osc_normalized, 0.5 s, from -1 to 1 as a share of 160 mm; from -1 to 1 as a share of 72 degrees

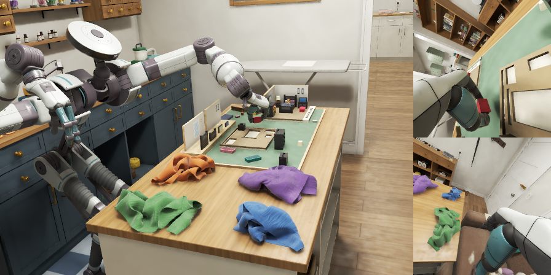R 523 -605 300, 1 1 -100, 93 -36 1, 119, tips 21 -14 152, 30 130 154, 6 130 155. L 779 372 63, -32 39 -86, -74 -67 -3, 17, tips 21 -32 154, 23 -84 155, 9 -54 85. Base. Camera 1431 -1428 670, -43 83 -34, 90 44 -7

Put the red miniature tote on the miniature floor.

[0.000, 0.000, 0.000, 0.000, 0.000, 0.000, -1.00, 0.000, 0.000, 0.000, 0.000, 0.000, 0.000, 0.000, 0.000, 0.000, 0.554, -0.122, 0.024, -0.404, -0.353, -0.022, 0.98, 0.000, -0.034, -0.008, -0.001, 0.032, -0.007, 0.000, -0.007, -0.027, 0.000, 0.000, 0.000]
